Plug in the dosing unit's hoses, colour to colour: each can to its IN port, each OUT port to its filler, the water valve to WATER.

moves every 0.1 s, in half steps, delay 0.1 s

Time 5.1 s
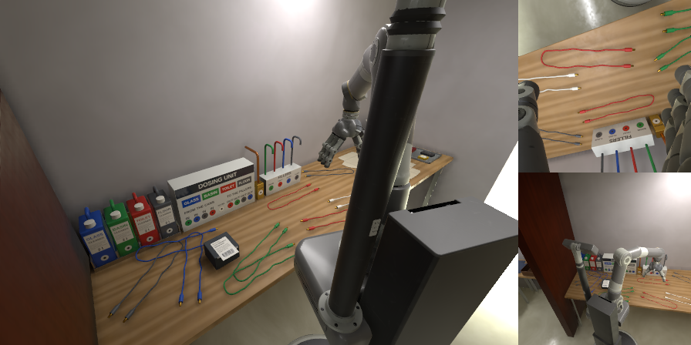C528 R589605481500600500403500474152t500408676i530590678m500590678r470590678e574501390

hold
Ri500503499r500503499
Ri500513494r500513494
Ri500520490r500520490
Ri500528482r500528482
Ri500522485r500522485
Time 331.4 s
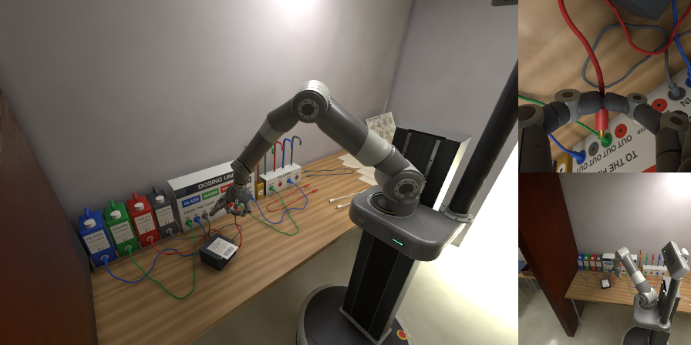C528 R468676473480597510402479505000t500485658i530605671m500508661r470599674e539535429

R460522512498452515500i500494503r500497501
R460522512498454515500i500494503m500471478r500497501
R460522512495454515500
R458522513493454517500t500519488i500496502
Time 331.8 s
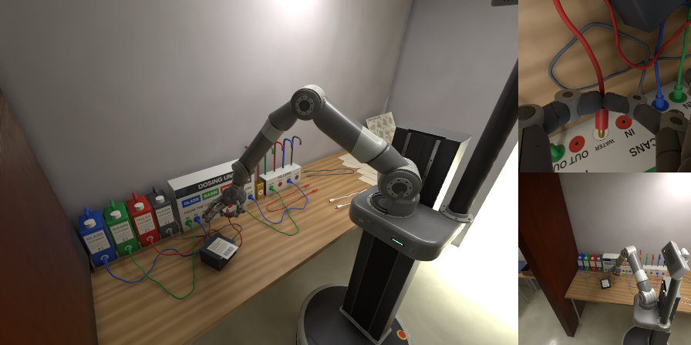C528 R458681475467595500410469469000t500486659i530598675m500508661r470596676e541539449

R459526518492456515500
R459534521492462512500
R462544526494476508500
R469550531497488506500
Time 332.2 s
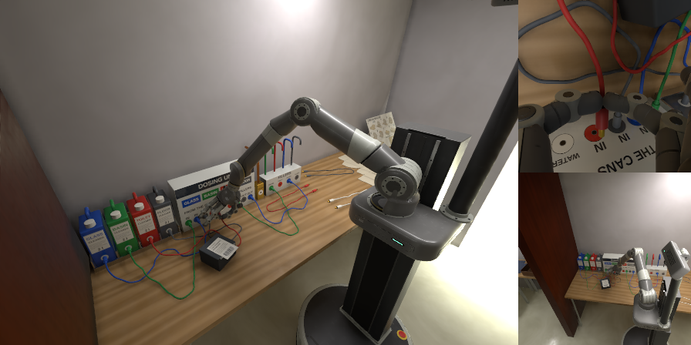C528 R449688479462591484427459445000t500486659i530596676m500508662r470595676e544553470

R477544529
R483534523499500501500
R489520512
Rt500516490i500497501m500475482r500497501
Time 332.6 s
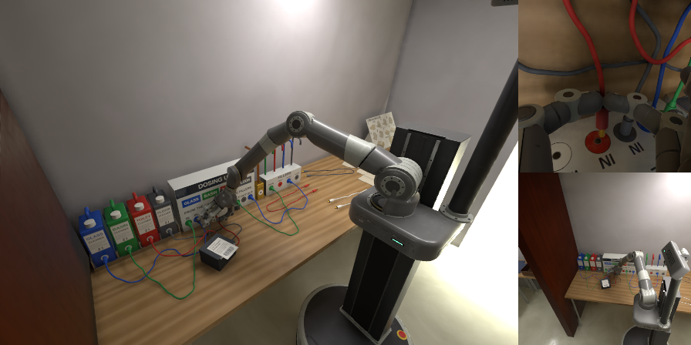C528 R444696485461590481429458443000t500486659i530596676m500508662r470595676e541567476

Rt500513492i500495502m500479486r500494502
Rt500510494m500484490r500495502
Ri500499500r500499501
Rr500502500
R498500504
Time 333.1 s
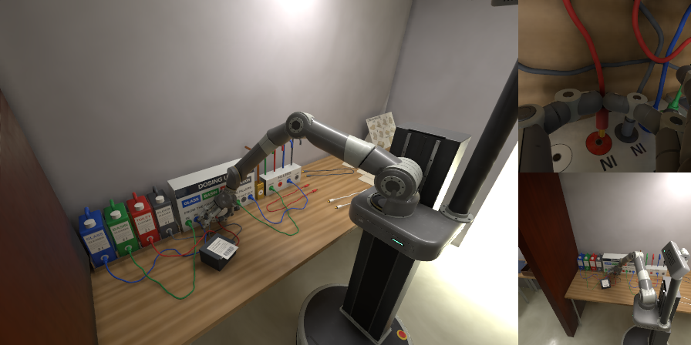C528 R444697485461590481429458443000t500486659i530591678m500508662r470591678e541568476

R495500510497502497500i500502499r500502499
R492500512496502496500
R491500511494502497500
R492502510
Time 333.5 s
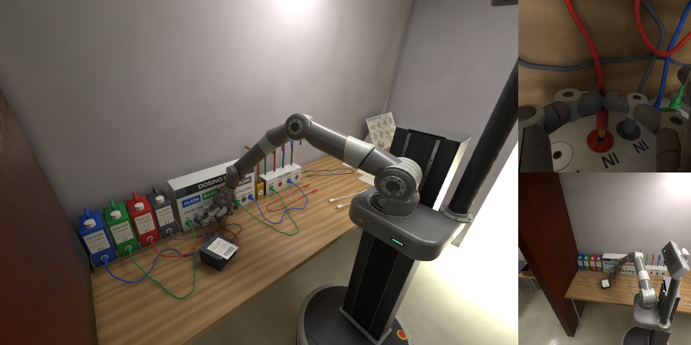C528 R443697487462590480428458445000t500486659i530593677m500508662r470593677e540570476

R492504510
R491502511
R492502510
R493502507
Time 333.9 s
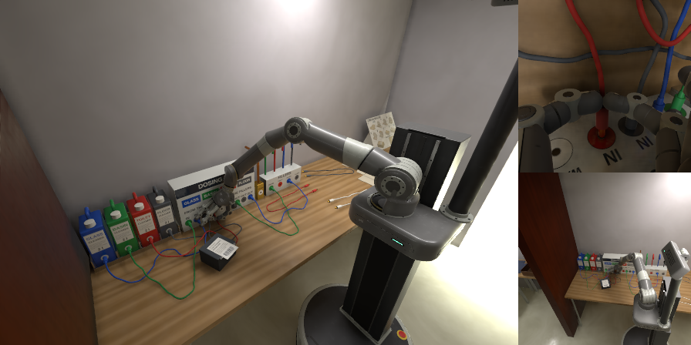C528 R441698489463590479428457446000t500486659i530593677m500508662r470594677e539573476

Rt500511493i500501500m500483489
Rt500513492m500480487r500501500
Rt500514491i500501500m500477485
Rt500516489m500475482
R498496504t500518487m500472478
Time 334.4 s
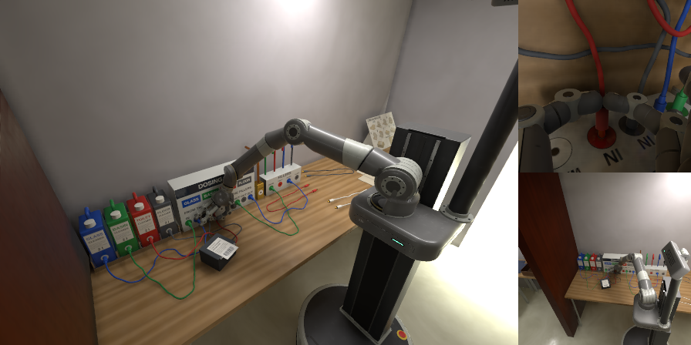C528 R440698489463590479428458446000t500486659i530594676m500508662r470595676e539574476

R500492506504498502500t500519487m500471477
R500488506506498503500
R498486507507498505500
R498486510507498505500
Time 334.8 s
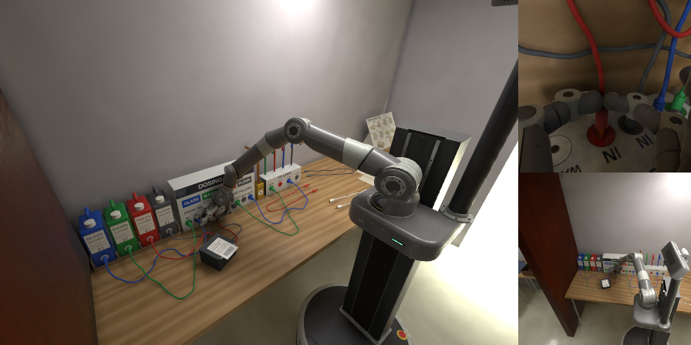C528 R441697489462590480428458444000t500486659i530595676m500508662r470595677e539573476

R499484511505496506500
R498482513505496506500
R498480513507498505500
R494482514507498505500
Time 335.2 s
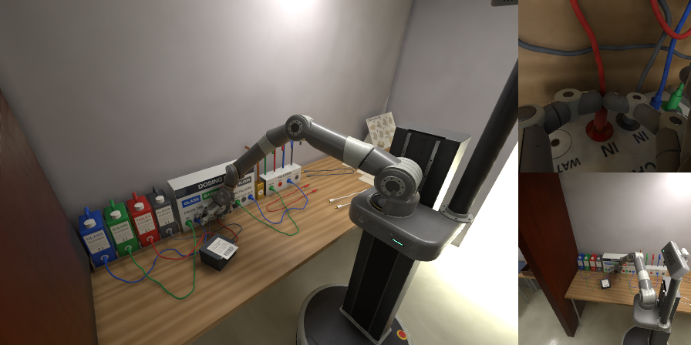C528 R441696490460590482431458441000t500486659i530595676m500508662r470595677e541570477

R492486515505498506500
R489486521505498506500
R485484525507498505500
R483484529508498506500
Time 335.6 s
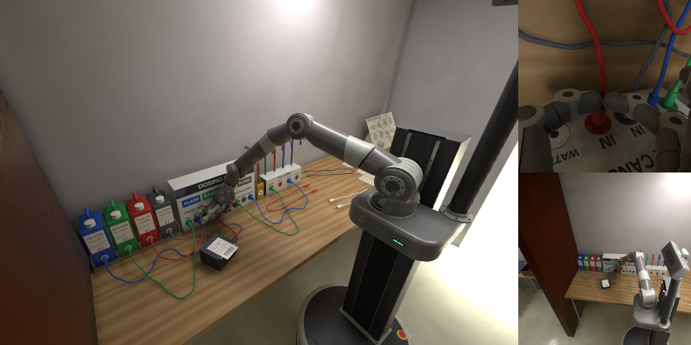C528 R441695491458589484433458439000t500485660i530595676m500508662r470595677e541569477

R481484530
R481484530505500506500t500521485m500470477
hold
R481484530
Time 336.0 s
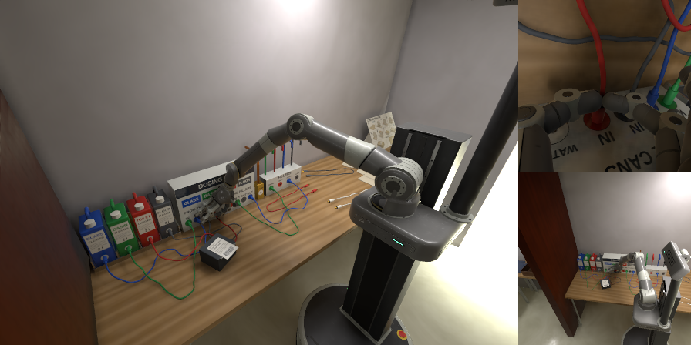C528 R440694492458589484434458437000t500485661i530595676m500508662r470595677e541570478

hold
hold
R488488522
R494492514
R498496504
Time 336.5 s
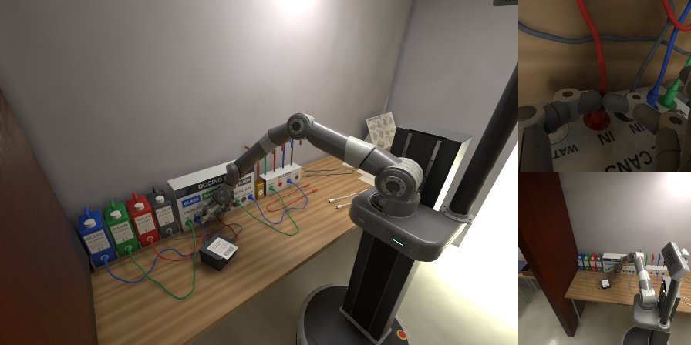C528 R440694492457589485435458437000t500485661i530595676m500508662r470595677e542569478

R503498497
R504498496
hold
R503496494
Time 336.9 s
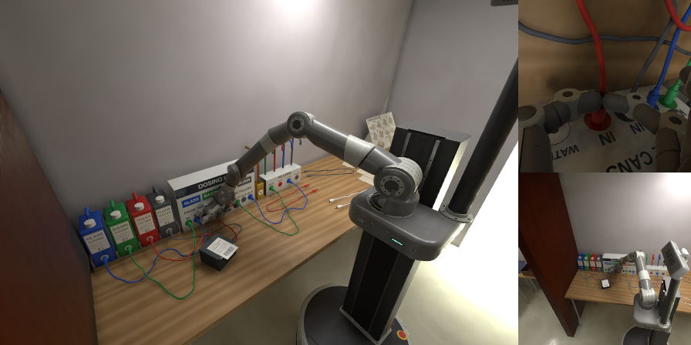C528 R440694492456589486435458437000t500485661i530595676m500508662r470595677e542568478

hold
Rm500471477
R502498496t500513490i500508496m500482485r500507496
R500498497t500498496i500519489m500504495r500520488
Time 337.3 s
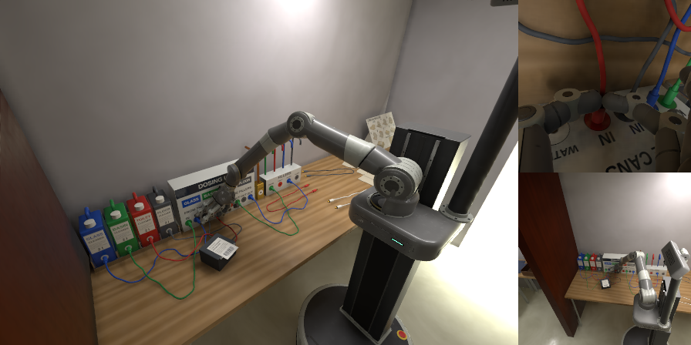C528 R440694491456589486435458437000t500485661i530595676m500507662r470595676e542568478

Rt500485498i500523486m500520498r500520488
R501496499t500482499i500519487m500523499r500516490
Rt500483501i500514490m500520502r500514490
R503498500t500492501i500509493m500509501r500510492
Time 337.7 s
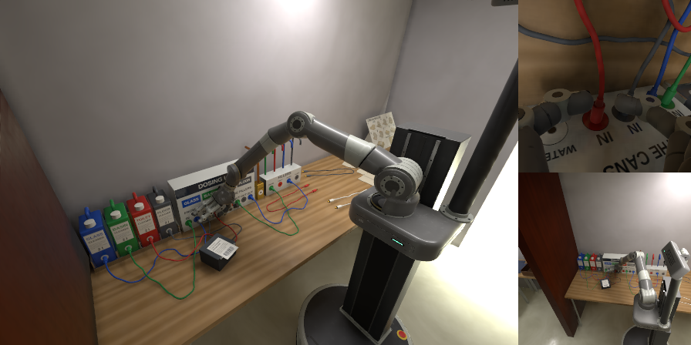C528 R440694491456589486435458437029t500472659i530618662m500525660r470616664e542568478

R511486501t500498500m500502500
R518470500t500500499
R524460497501500499500t500501499
R528458486502502493500
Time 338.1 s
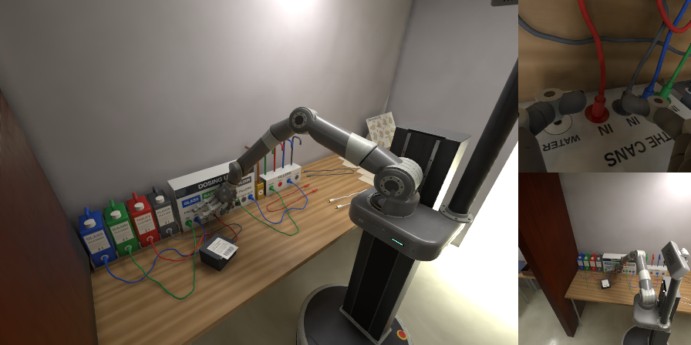C528 R443690491455589487435458437039t500468658i530625657m500530660r470624657e544564478

R536456465507504483500
R545452443510508475500e476416398
R549448432511510471500e474418378
R550448433511510471500e479432381
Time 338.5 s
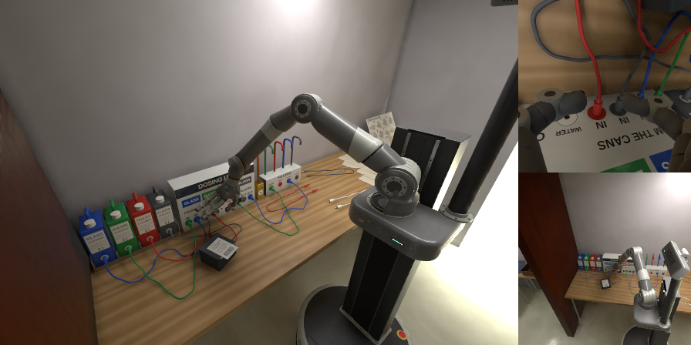C528 R451681484465593492429468437038t500468658i530625657m500530660r470624657e543548466

R540460448508508476500
R527472465505506482500
R514488482502504487500
R503496494
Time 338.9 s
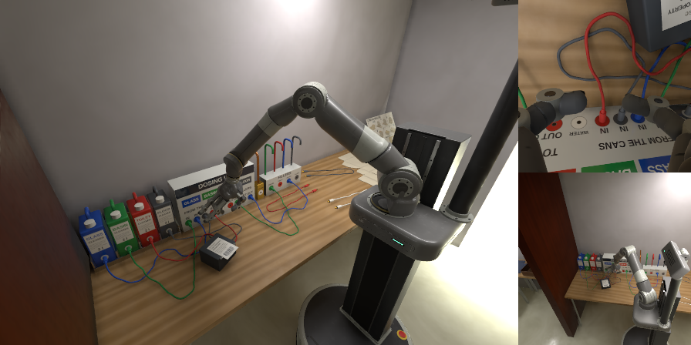C528 R461672473481598500421485441038t500468658i530625657m500530660r470624657e541537447

hold
hold
R522502507500506500500
R547504519500514500500
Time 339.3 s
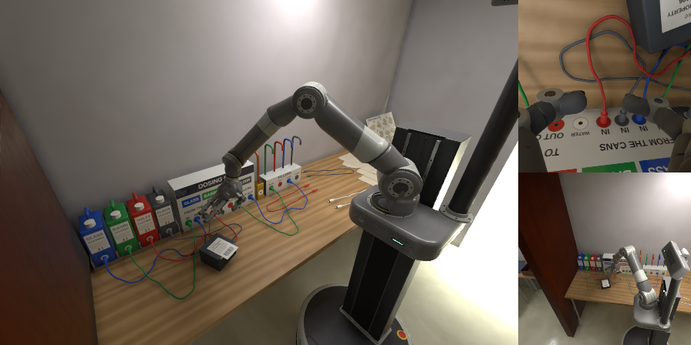C528 R461672473483598500420486442038t500468658i530625657m500530660r470624657e541537445

R575504535501522499500
R595506543500528497500
R604508547499532499500
R609508550500534497500
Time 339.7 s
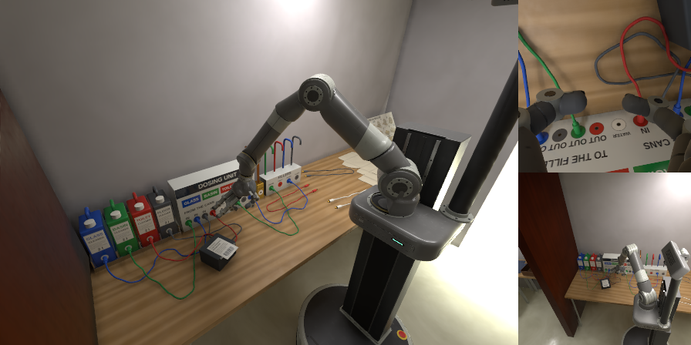C528 R479673481484599504410487457038t500468658i530625657m500530660r470624657e546531447

R612508550500534497500
R611506548500534497500
R611506551500534497500
R611508551500534497500
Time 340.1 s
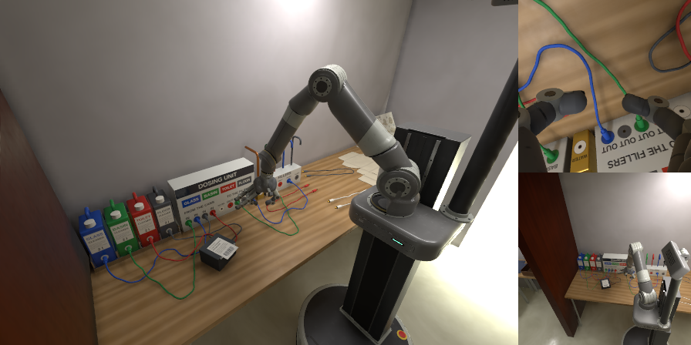C528 R504675492486599508402488483038t500468658i530625657m500530660r470624657e555525451

R609508552500534497500
R606508555499534496500
R603508563499534496500
R597508572500534497500
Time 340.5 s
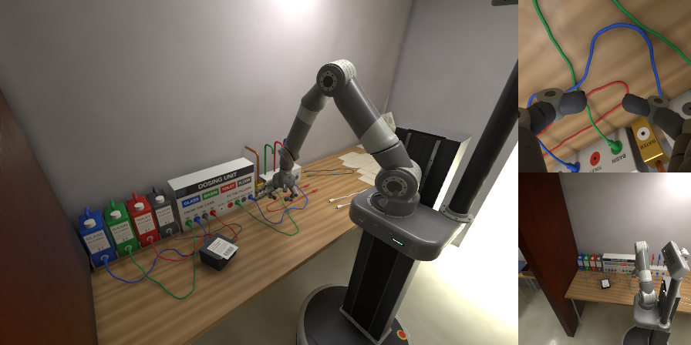C528 R528676504491599510401490510038t500468658i530625657m500530660r470624657e563522457

R591508580500534497500
R588508585500534497500
R583508589499534499500
R583508589499534499500
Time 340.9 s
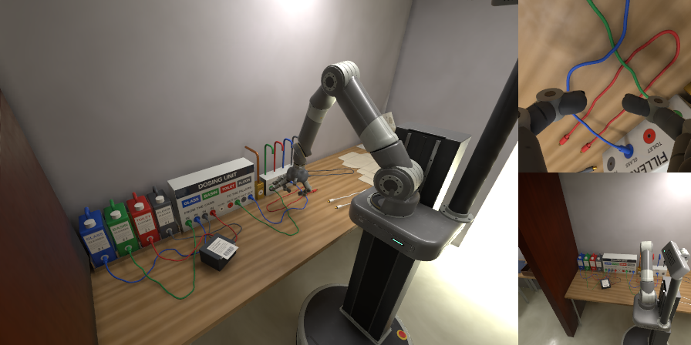C528 R549678523495599512407491535038t500468658i530625657m500530660r470624657e569524467

R583508589500534497500e512526540
R583508587500534497500e511530542
R582506588499534499500e516532545
R582508588499534499500e517534546
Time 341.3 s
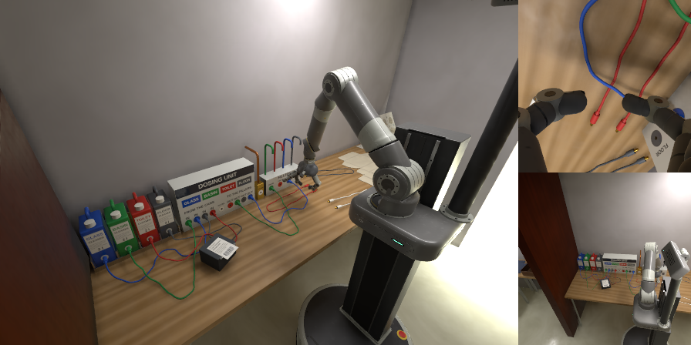C528 R567680543500599511420493559038t500468658i530625657m500530660r470624657e574529477

R574514579500530500500e515538546
R560520570500524500500e512542543
R534530553501516499500e505544539
R512540537501510499500
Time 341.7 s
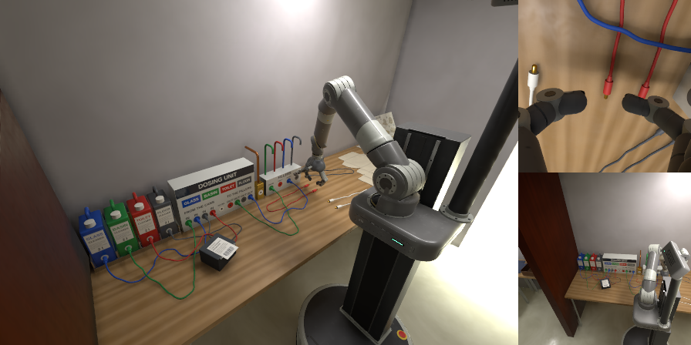C528 R582684560502599510434494575038t500468658i530625657m500530660r470624657e577538488

R497542524
R492538515
R495522507
hold
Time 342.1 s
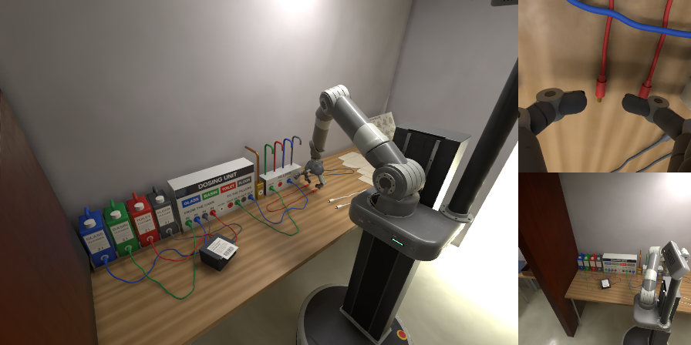C528 R582693565503599510436494577038t500468658i530625657m500530660r470624657e576547494

hold
hold
R500500500
R501510501500502500500t500505500m500495500
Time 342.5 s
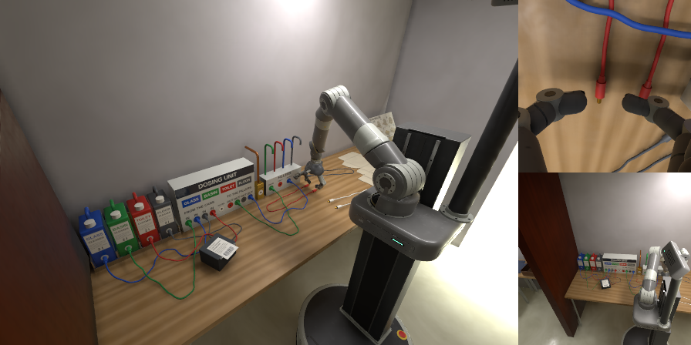C528 R582693565503599510436494577038t500468658i530625657m500530660r470624657e576548494

R501528501500506500500
R500540503500508500500
R500544503500508500500t500503500m500495500
R500540500t500503500m500495500
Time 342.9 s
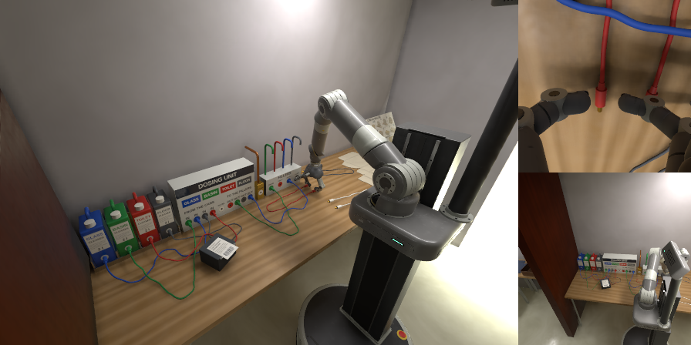C528 R582699565503599510440494580029t500473658i530625657m500525660r470624657e575552496

R501534499m500495500
R501522499t500503500m500495500
R500508500t500504500m500495500
Rt500504500m500495500
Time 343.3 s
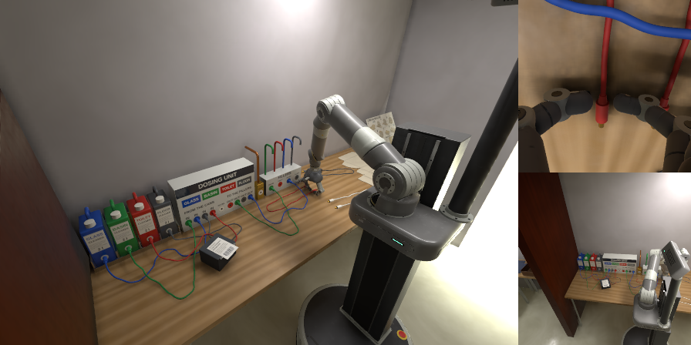C528 R583706565503599510441494580021t500475658i530625657m500519660r470624657e575558499

Rt500504499m500495500
Rt500504499m500495500
Rt500504499m500495500
Rt500504500m500495500
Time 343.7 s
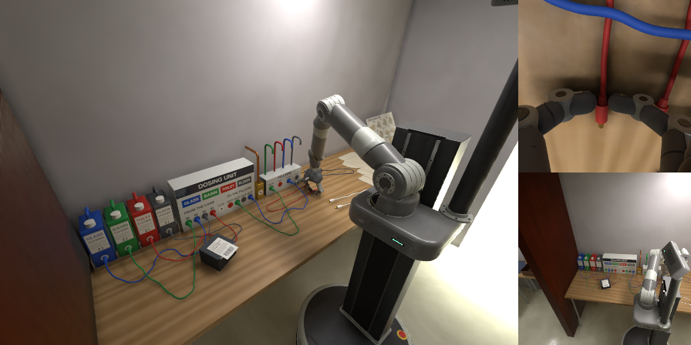C528 R582706565503599510441494580012t500479658i530625657m500514660r470624657e575558499

Rt500499500m500499500
Rt500502498i500498502m500495497r500497502
Rt500506496i500494505m500490493r500493506
Rt500509495i500491508m500486491r500493506
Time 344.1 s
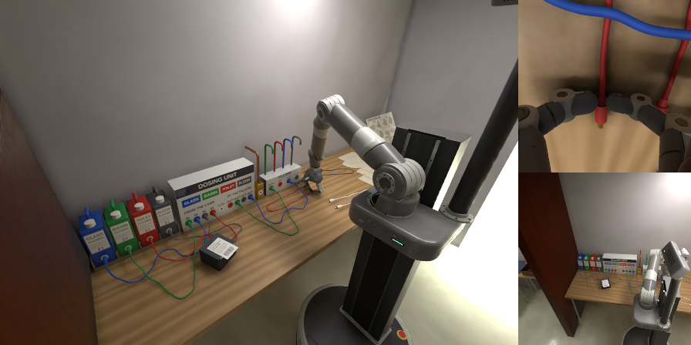C528 R582706565503599510441494580006t500481657i530624657m500510659r470623659e575558499

Rt500508497i500492507m500490495r500492506
Rt500505499i500492506m500494498r500492506
Ri500492506m500493497r500492506
Rt500505498i500493505m500492496r500492505
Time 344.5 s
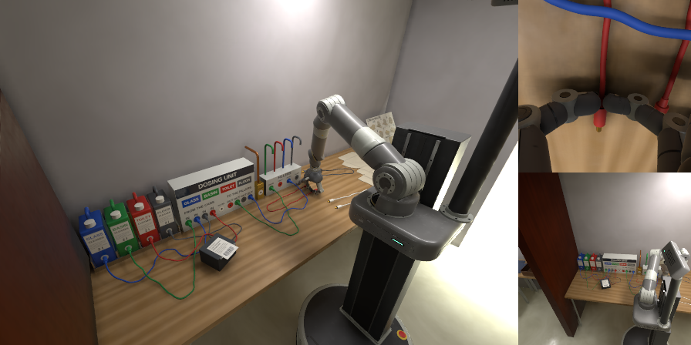C528 R582706565503599510441494580002t500483657i530615665m500508658r470614665e575558499

R500488500t500508497m500488494r500492505
R501464499t500510495m500485491r500492505
R503438500i500499500m500485491r500492505
R507422502500498500500t500508496m500488493r500492504
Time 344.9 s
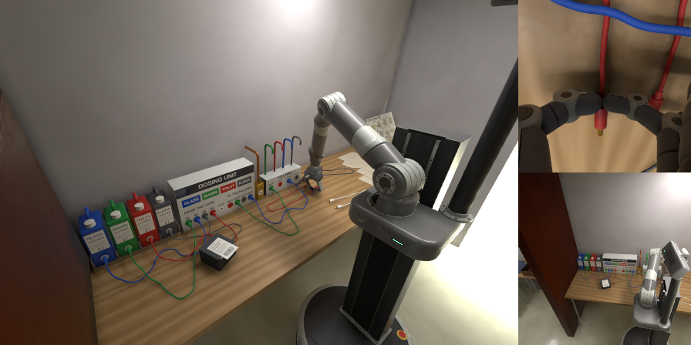C528 R583702565503599510441494580000t500484657i530607671m500508659r470605671e576555498

R524414505500494500500m500486492r500496502
R549410512500486500500t500510495m500483490r500498501
R569410516499480501500t500512494i500506496m500481488r500497501e549446483
R580412520497476500500t500514492m500478485r500497501e536458483
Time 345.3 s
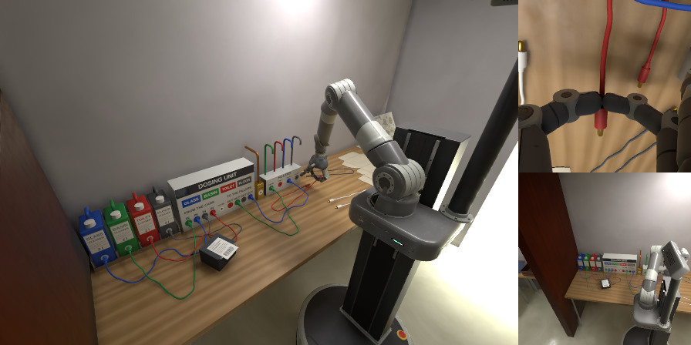C528 R590681567502599511435493575000t500484658i530601674m500508660r470599675e581542492

R585414523499472499500t500516491m500476483e521470484
R587414524500472500500t500517489m500473480r500499500e511478485
R587412522500474500500r500499500e510484491
R587414522500472500500t500518489e513488494
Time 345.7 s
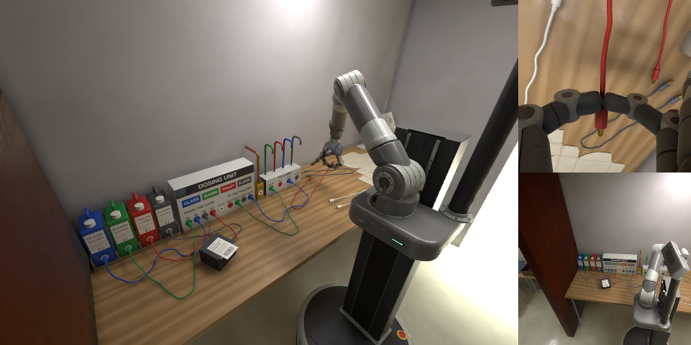C528 R609661572500599511420493560000t500485658i530603673m500508660r470595676e587534488

R570414507500468500500e511484488
R545416478500462500500e513464470
R501436450500462500500e495454453
R454470428499468499500e478454439
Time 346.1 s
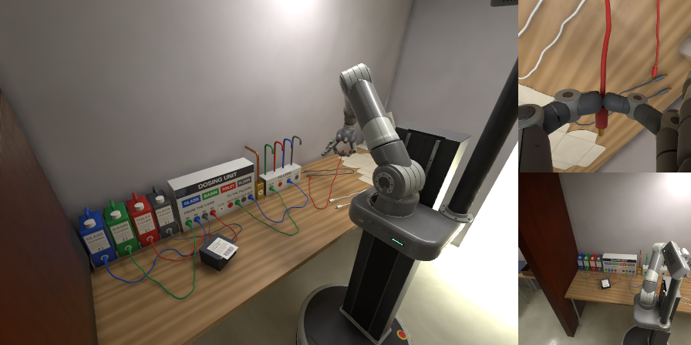C528 R622642571496599511407492537000t500486658i530603673m500508661r470594676e590528484

R422498417499474499500e472454431
R410508412499476499500
R411508410499478499500
R411508410499478499500e499460431
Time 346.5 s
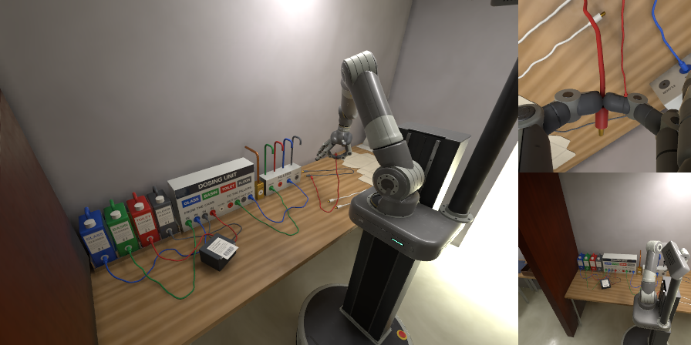C528 R605641552495599511402493517000t500486658i530603673m500508661r470594676e585517469

R411508410497478500500t500517489m500473480e503464435
R413508412497478500500
R410510415499478499500r500499501
R407514417499478499500t500514492i500503498m500477485r500497501
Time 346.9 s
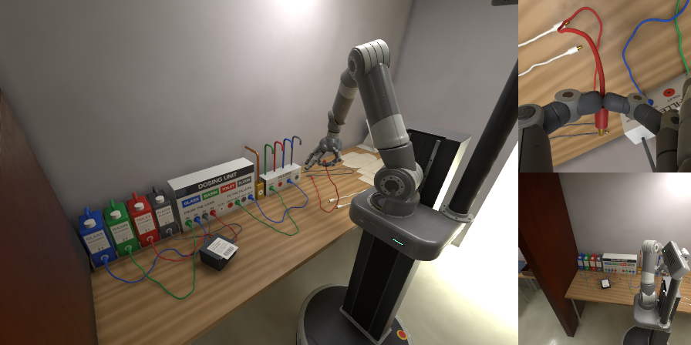C528 R586643532494599509400494500000t500486658i530603673m500508661r470594676e585509454

R405520424499478499500t500510494i500502499m500482489r500495502
R400528434499478496500t500509495i500503498m500485491r500497501
R395536446499478493500i500504497r500501500
R392546458500478492500i500504497
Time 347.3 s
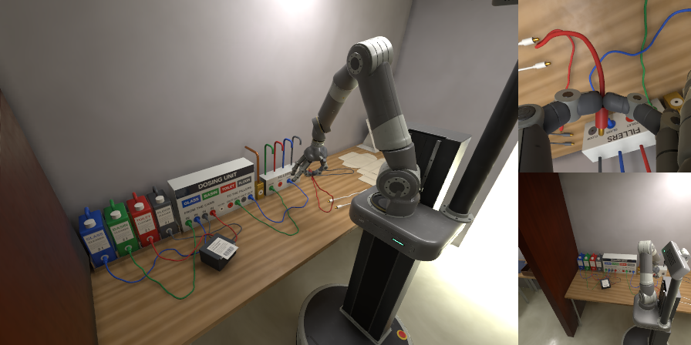C528 R567647518495599509401496485000t500486659i530603674m500508661r470591678e581507444

R391550463502480490500
R391552466502480490500t500511493i500506496m500482488r500502499e414544486
R391552469503480492500t500513492m500479486e413550481
R391554469505480490500t500514491m500477484
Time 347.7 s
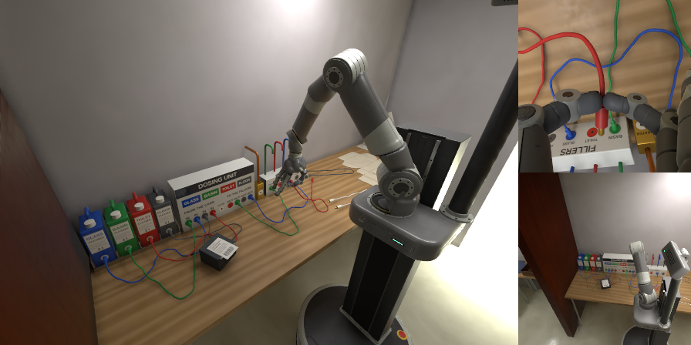C528 R539660508502600509406505467000t500486659i530601674m500508661r470593677e564515441

R393554470505480490500t500516490m500475482
R391552469505480490500t500518488i500506496m500472479
R391552469505480490500m500471478
R391554469506478492500t500516490i500505497m500475482r500499501
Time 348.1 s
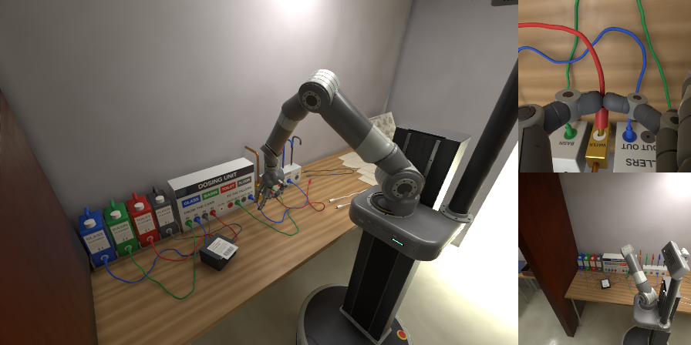C528 R518670502509599513412513455000t500486659i530602674m500508661r470594676e545528436

R394554472506480492500t500515490m500476483
R398550476505482493500t500517489m500473480r500499500
R408546491504484496500t500518488i500503498m500471478
R428540513504490499500r500501499e463570498
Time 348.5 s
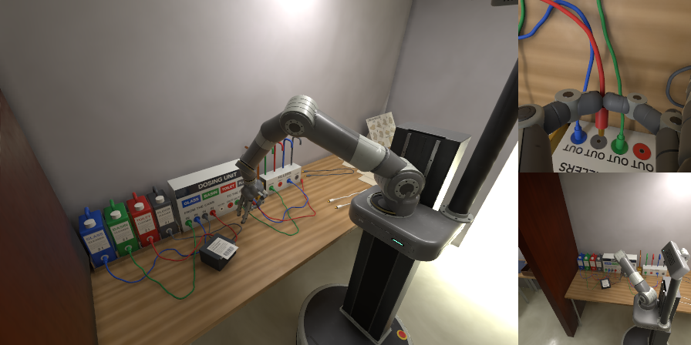C528 R492684496514597519422522442000t500486659i530606672m500508662r470593677e531546429

R448532528503494500500e473560511
R463524533
R477516529
R492506515
